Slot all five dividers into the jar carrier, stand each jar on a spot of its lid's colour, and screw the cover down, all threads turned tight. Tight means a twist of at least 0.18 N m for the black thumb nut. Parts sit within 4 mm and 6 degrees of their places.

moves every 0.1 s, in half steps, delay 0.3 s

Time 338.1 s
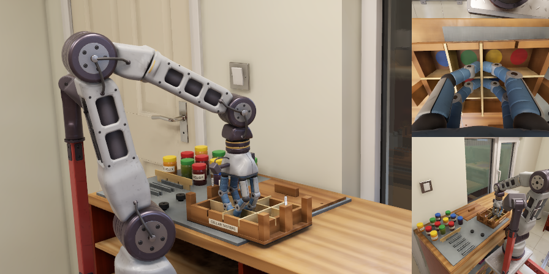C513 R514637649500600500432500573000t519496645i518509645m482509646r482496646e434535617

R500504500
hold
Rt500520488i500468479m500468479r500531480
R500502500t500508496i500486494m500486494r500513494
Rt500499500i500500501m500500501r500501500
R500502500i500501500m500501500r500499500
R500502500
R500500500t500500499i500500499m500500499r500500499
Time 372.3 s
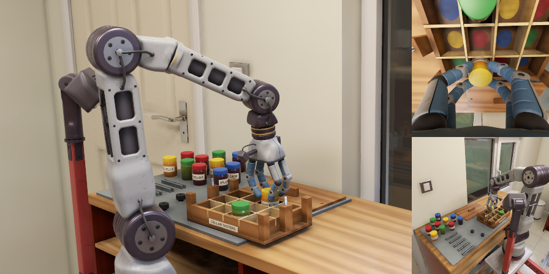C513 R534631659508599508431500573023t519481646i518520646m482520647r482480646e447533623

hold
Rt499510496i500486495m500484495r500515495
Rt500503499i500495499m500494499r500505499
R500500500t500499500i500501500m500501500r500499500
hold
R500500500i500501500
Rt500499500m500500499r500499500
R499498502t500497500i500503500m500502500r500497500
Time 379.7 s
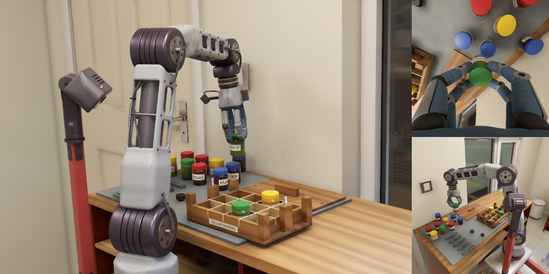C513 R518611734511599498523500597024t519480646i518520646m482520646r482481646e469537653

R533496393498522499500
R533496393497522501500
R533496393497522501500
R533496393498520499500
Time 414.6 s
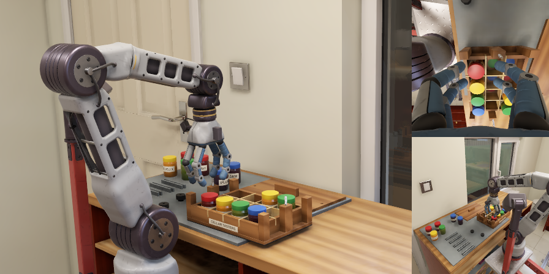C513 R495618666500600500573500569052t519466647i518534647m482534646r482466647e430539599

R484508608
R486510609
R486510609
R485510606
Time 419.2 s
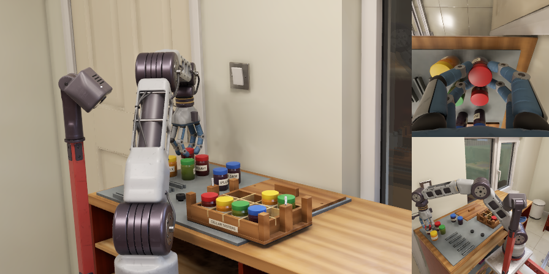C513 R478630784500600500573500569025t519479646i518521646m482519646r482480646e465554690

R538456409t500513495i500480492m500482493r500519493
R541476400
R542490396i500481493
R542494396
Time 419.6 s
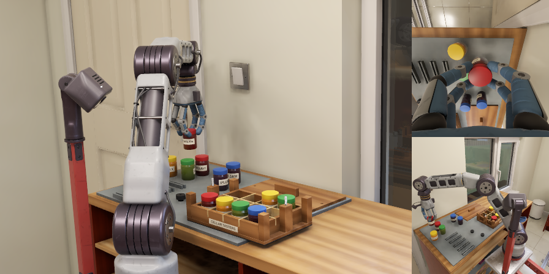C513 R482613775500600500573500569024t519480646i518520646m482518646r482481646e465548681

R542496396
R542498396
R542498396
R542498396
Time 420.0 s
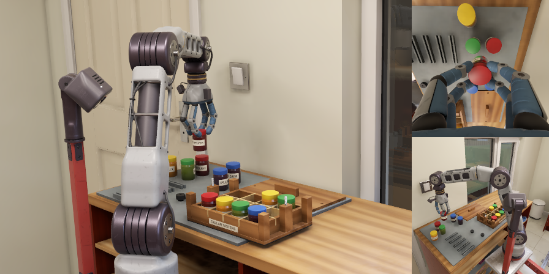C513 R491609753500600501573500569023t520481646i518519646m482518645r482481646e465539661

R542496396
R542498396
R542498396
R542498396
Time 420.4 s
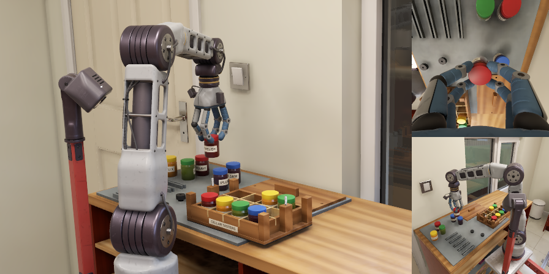C513 R500609730500600501573500569023t520481646i518519646m482518645r482481646e463534643

R543496398
R543496398
R542498396
R542498396
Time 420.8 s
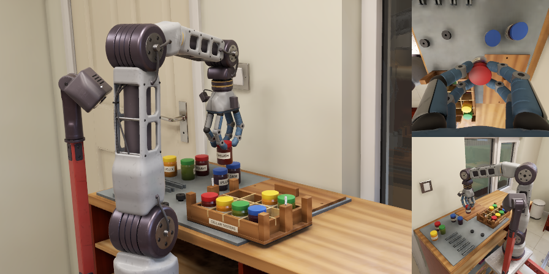C513 R507609711500600501573500569023t520481646i518519646m482518645r482481646e458532629

R540500403
R537504413t498512496i501481493m501484494r501518493
R531512430
R523520449
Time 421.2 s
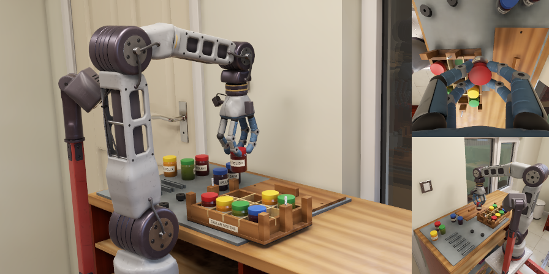C513 R517608686500600501573499569023t520481646i518519646m482518645r482481646e450533620

R514520471
R506518487
R503510497
hold
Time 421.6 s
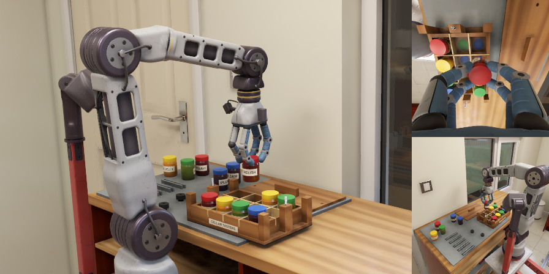C513 R524611670500600501573500569023t519480646i518519646m482518645r482481646e445533619

hold
Ri501481492m501485494r501518493
hold
hold
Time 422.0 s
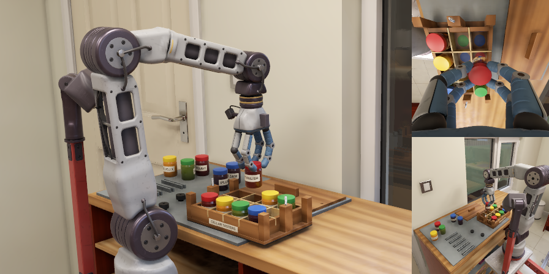C513 R525613669500600500573500569023t519480646i518519646m482518645r482481646e445533619

R500516500
R502534501
R502550501
R500554500i501481492m501485494r501518493
R500554500i501481492m501485494r501518493
R500546500i501481493m501485495r501518493
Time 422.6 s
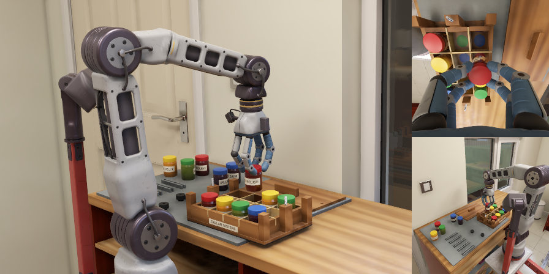C513 R525616669500600500573500569023t519480646i518519646m482518645r482481646e446533620

R500534500
R500520500
R500510500t499512495i501481492m501485494r501518493
Ri501481492m501485494r501518493
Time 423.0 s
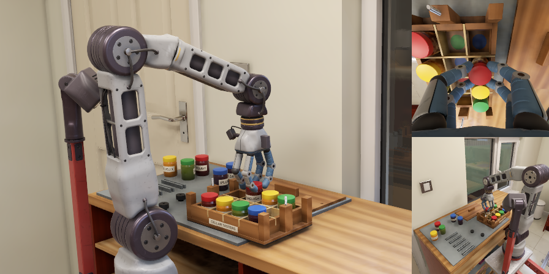C513 R525627669500600500573500569023t519480646i518519646m482518645r482481646e449533622

Ri501481492m501485494r501518493
Ri501481493m501485495r501518494
Rt499509497i501485495m501488497r501514496
Rt500503499i500495499m500496499r500505499
R500500500t500499500i500501500m500500499r500499500
Rm500501500
Rt500499500
R500500500i500501500m500501500r500499500
Rt499497500i500503500m500503500r500497500
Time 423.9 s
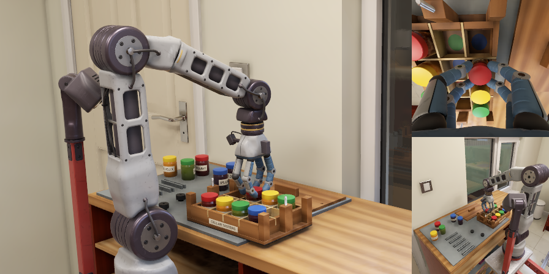C513 R525631669500600500573500569025t520480646i518520646m482519646r482480646e450533622

R500498500t499492500i500508500m500509500r500491500
R500494500t499487500i500512500m500514500r500486500
R499474504i500511500m500513500
R497454510500496500500t500495500i500506500m500507500r500494500
R488442532500482500500
R479442558500470500500
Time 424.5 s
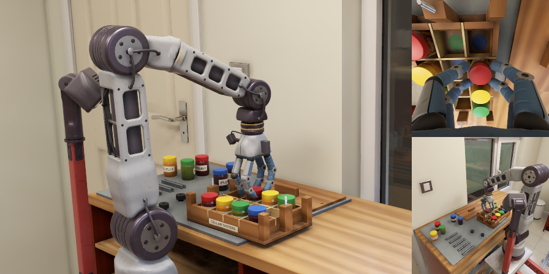C513 R525630669500600500573500569041t519471646i518528646m482527646r482472646e450533622

R472462579500460500500
R469488591499454502500
R467502596499452502500
R465504596500452500500
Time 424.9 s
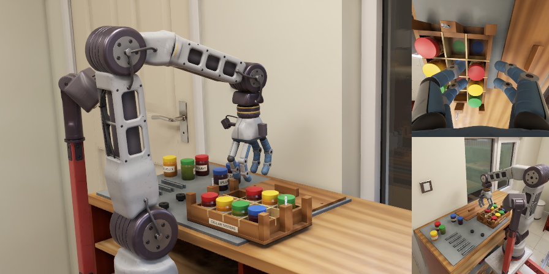C513 R522619675500600500564500577052t519466646i518534646m482534646r482466646e448533620

R465504596502452501500
R467506596502450501500
R467510595502452501500
R468514593502454501500
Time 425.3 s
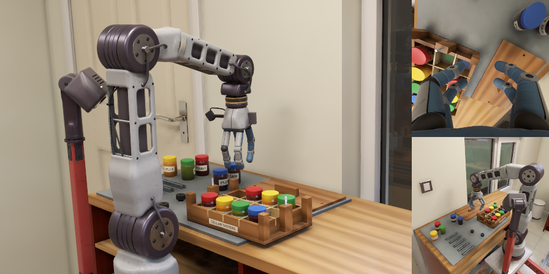C513 R515618695500600499534501594052t519466646i518534646m482534646r482466646e455532625

R471520583501458503500
R475526572501464503500
R481532551502474501500
R487534534502484501500
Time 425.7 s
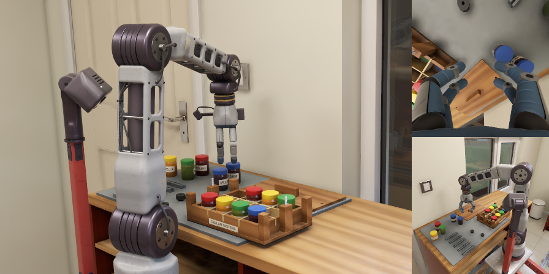C513 R508620716501600500499500600052t519466646i518534646m482534646r482466646e462533636

R495528515500492500500
R498520506500496500500
hold
R500502500
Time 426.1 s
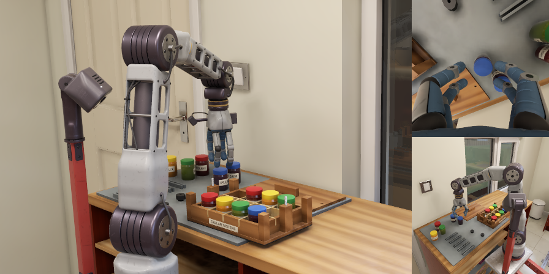C513 R504626727500600500479500598052t519466646i518534646m482534646r482466646e465535646

R500500500
hold
hold
R500510500t500503500i500497500m500497500r500503500
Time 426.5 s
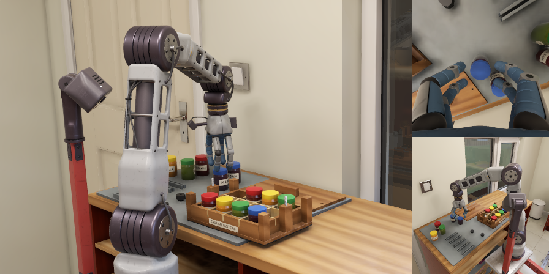C513 R504629728500600500477500597052t519466646i518534646m482534646r482466646e466535647

R500520500t500504500i500495500m500496500r500505500
R500524500
R500522500t500504500i500495500m500496500r500505500
R500516500t500504500i500496500m500496500r500505500
R500508500i500496500r500505500
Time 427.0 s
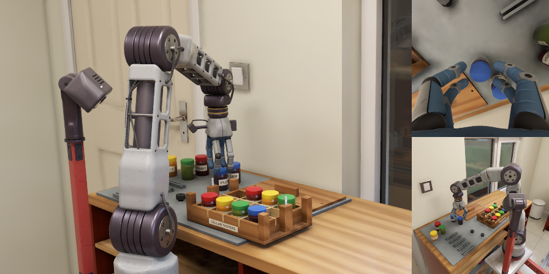C513 R504631728500600500477500597046t519469646i518531646m482531646r482469646e466535648

Rt500504500i500496500m500496500r500505500
Ri500496500m500496500r500505500
Rt500504500i500496500r500505500
Rt500504500i500496500m500496500r500505500
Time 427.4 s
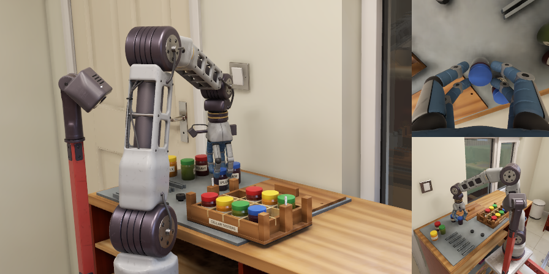C513 R504634728500600500477500597037t519473646i518526646m482527646r482474646e466535649

Ri500496500r500500501
Rt500504501i500501500m500497501r500499500
Rt500501501i500501500m500496501
Rt500499500
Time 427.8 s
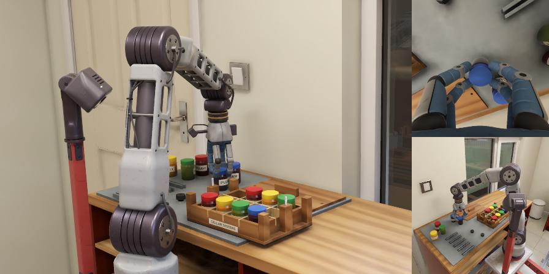C513 R504634728500600500477500597029t519477646i518523646m482524646r482478647e467535649

Rt500505498i500492498m500494498r500509498
Rt500510496i500485495m500488495r500515495
Ri500487496m500489496r500514496
Rt499509497i500487496m500488495r500514495
hold
R500498500
R500484500m500488496
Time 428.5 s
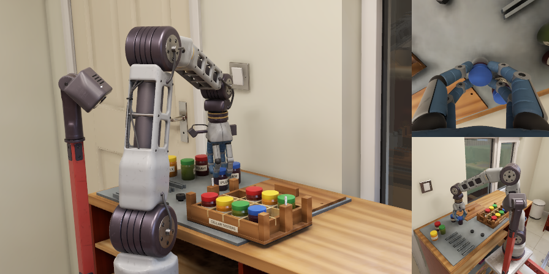C513 R504634728500600500477500597025t519480646i518521646m482520646r482480646e467535649

R500464500
R501438490500498500500
R505418478500494500500t500510497i500486495m500487495r500514495
R508420450500490500500t500511496i500484494m500485494r500516494
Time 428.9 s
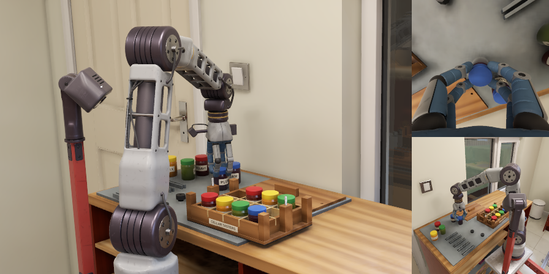C513 R504633728500600500477500597025t519480646i518521646m482520646r482480646e466535648

R511436426500484500500t500512496i500482494m500483494r500518494
R515452408500480500500t500513495i500481493m500482493r500519493
R515466402498478499500
R516476398498478499500
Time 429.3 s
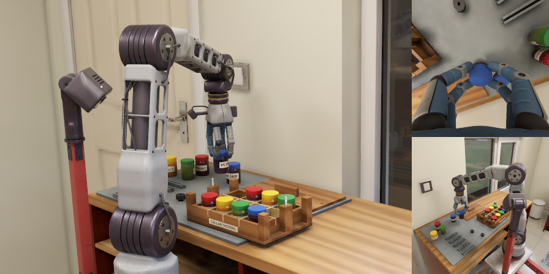C513 R505618723500600500473500596024t519480646i518521646m482520646r482480646e463534640

R517482396498478499500
R517484396500478500500
R516484398498478499500
R517488396498478499500
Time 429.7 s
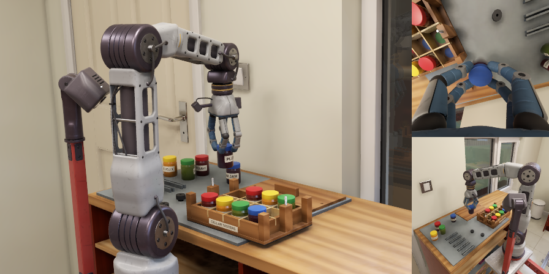C513 R508610702500600500458500591024t519481646i518520646m482520646r482481646e455532625

R519492397498478499500
R516500404498478499500
R514510416498480499500
R510522436498486499500
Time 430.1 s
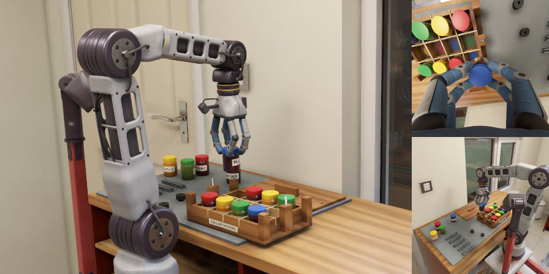C513 R511607680500600501444499583024t519481646i518520646m482520646r482481646e444534614

R508530456498492499500
R505528477498494499500
R503520490
R501510498
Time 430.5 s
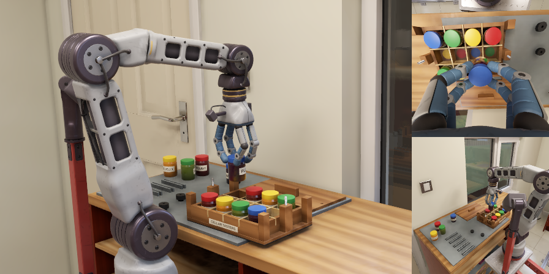C513 R514609662499600501433499575024t519481646i518520646m482520646r482481646e434536612

hold
hold
hold
hold
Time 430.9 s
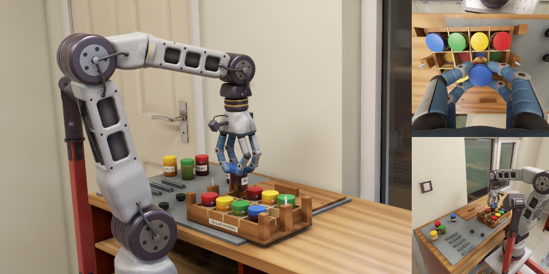C513 R515613659500600500431499573024t519481646i518520646m482520646r482481646e433536613

R502516501
R503536499
R503552499
R500558500
R500556500
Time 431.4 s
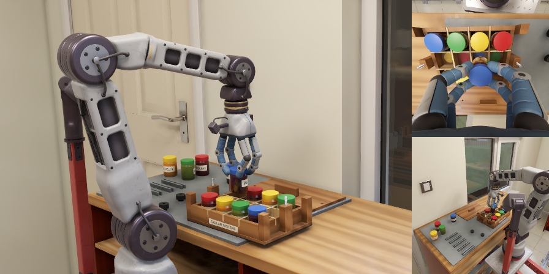C513 R515616659500600500431500573024t519481646i518520646m482520646r482481646e433536613

R500548500
R500534500
R500522500
R500510500
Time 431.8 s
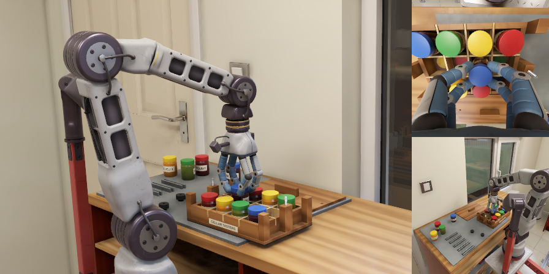C513 R515628659500600500431500573024t519481646i518520646m482520646r482481646e436535615

hold
hold
Rt499509497i500485495m500486495r500514495
Rt500503499i500495499m500495499r500505499
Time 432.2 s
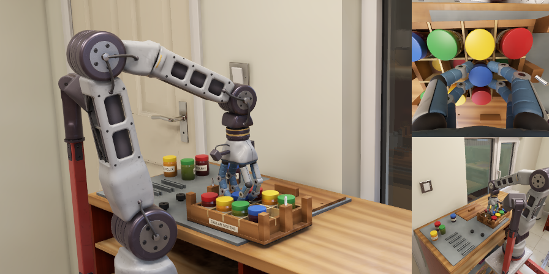C513 R515632659500600500431500573023t519481646i518520646m482520646r482481646e438534616

R500500500t500499500i500501500m500501500r500499500
hold
R498500499t500499500
Ri500501500m500501500r500499500
R500498500t500497500i500503500m500503500r500497500
R500492500t500492500i500507500m500508500r500492500
R501470504500502500500t499488500i500511500m500511500r500488500
R500448513500506500500
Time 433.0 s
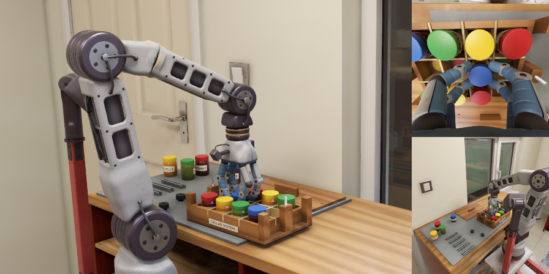C513 R515632659500600500431500573028t519478646i518523646m482522646r482478646e438534616

R500436540500520500500
R499438569500534500500r500498500
R498460592500546500500
R498486604500552500500
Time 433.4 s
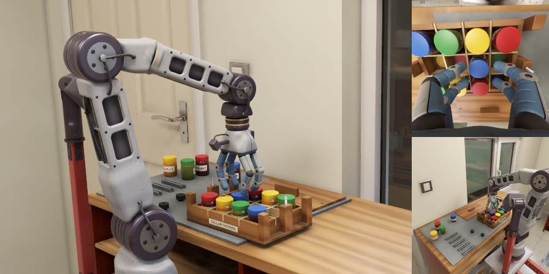C513 R515626660500600500433500574048t519468646i518532646m482532646r482468646e436535615

R498502611502554501500
R499508613502554501500
R499510613502554501500
R500510611502556501500
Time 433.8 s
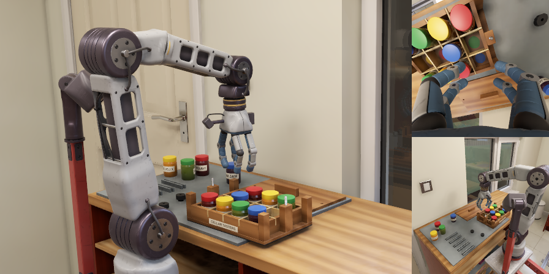C513 R515617678501600499459501591052t518466646i518534646m482534646r482466646e445533617

R500508611502556501500
R500508611502556501500
R500510611502554501500
R498512611502554501500
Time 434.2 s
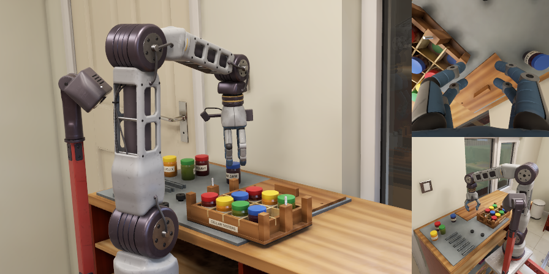C513 R514618705500600499504501600052t518466646i518534646m482534646r482466646e458532629

R498516604503550499500
R500522592503546499500
R501530570502536501500
R501534549502524501500
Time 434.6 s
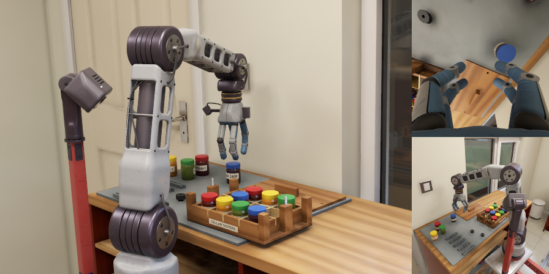C513 R514621729500600499542501591052t518466646i518534646m482534646r482466646e468535647

R500528525503512499500
R501520511502506501500
R499510502502502501500
R500504500
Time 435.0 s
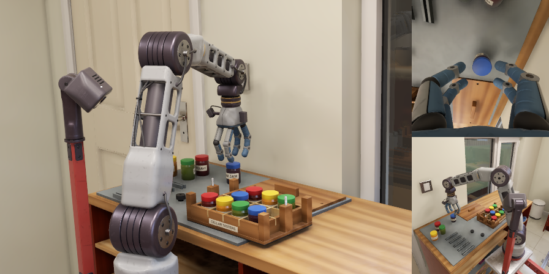C513 R514626742500600499561501579052t518466646i518534646m482534646r482466646e473539660

hold
hold
hold
R500510500t500503500i500497500m500497500r500503500
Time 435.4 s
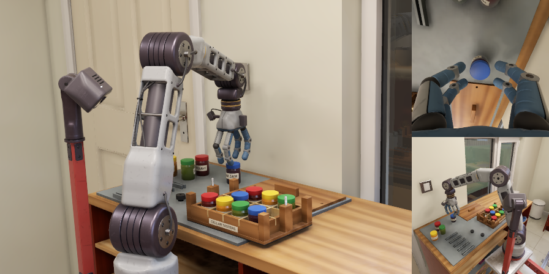C513 R514629743500600500563500577052t518466646i518534646m482534646r482466646e473540662

R500520500t500504500i500496500m500496500r500505500
R500524500i500496500
R500520500t500504500i500496500m500496500r500505500
R500514500t500504500i500496500m500496500r500505500
R500508500t500504500i500496500m500496500r500505500
Rt500504500i500496500m500496500r500505500
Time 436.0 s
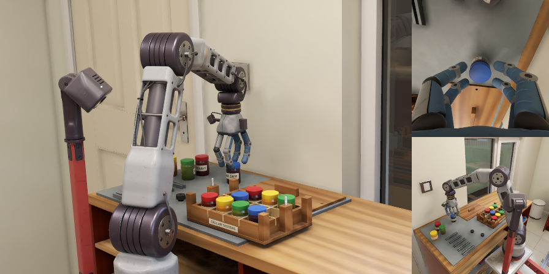C513 R514631743500600500563500577047t518469646i518532646m482531646r482469646e474540662

Rt500504500i500496500m500496500r500505500
Rt500504500i500496500m500496500r500505500
Rt500504500i500496500m500496500r500505500
Rt500504501i500496501m500496501r500499500
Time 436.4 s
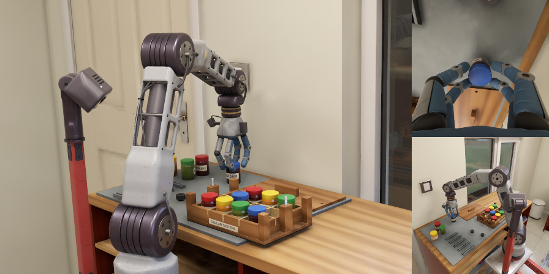C513 R514634743500600500563500577036t518474646i518527646m482526646r482476646e474541663

Rt500504501i500496501m500496501
Rt500502499i500496499m500496499r500506498
Rt500507497i500489496m500489496r500514496
Rt500509496i500487495m500487495r500516495
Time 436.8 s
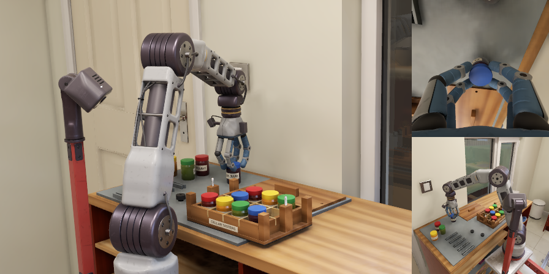C513 R514634743500600500563500577028t518479646i518523647m482522646r482479647e474540663

Rr500514496
hold
Ri500487495m500487495
Rr500514495
R500498500t500509497
R500484500i500486495m500487495
R500462500m500486495r500515495
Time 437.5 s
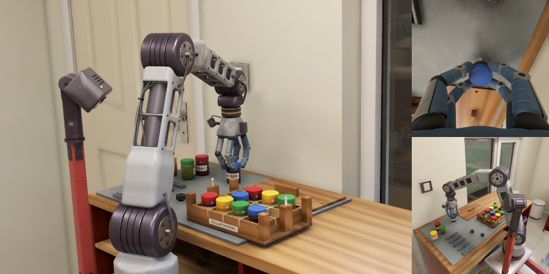C513 R514634743500600500563500577025t519480646i518521646m482521646r482481646e474540663

R500434487
R501414471500502500500t500511496i500485494m500485494r500517494
R500420441500504500500t500512495i500483493m500483493r500519493
R502442416500504500500
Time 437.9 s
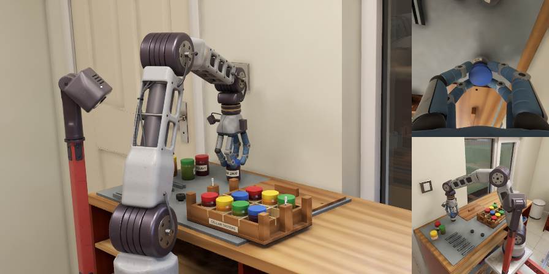C513 R514630743500600500563500578025t519480646i518521646m482520646r482481646e473540662

R503462400500506500500i500483494
R503474394498506499500t499511496
R503482392498506499500
R504486390500506500500
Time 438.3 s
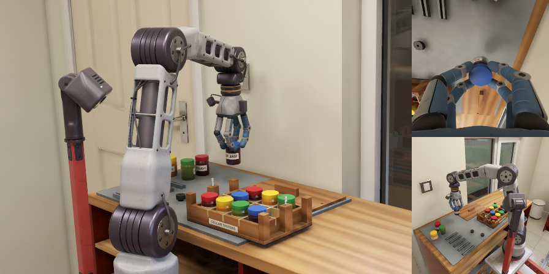C513 R514615732500600501565500576024t519480646i518520645m482520646r482481646e469536649

R504490390500506500500
R502490391498506499500
R502494398497506501500
R503498406497506501500
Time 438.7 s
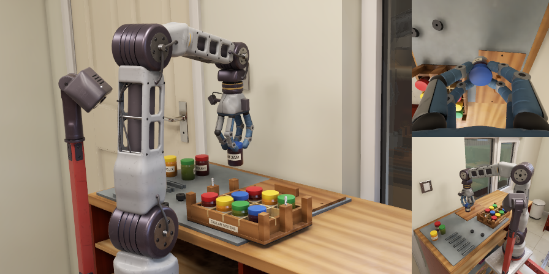C513 R515611709500600501568499573024t519480646i518520646m482520646r482481646e460533632

R503508425498506499500
R501514444
R500518466
R500516485
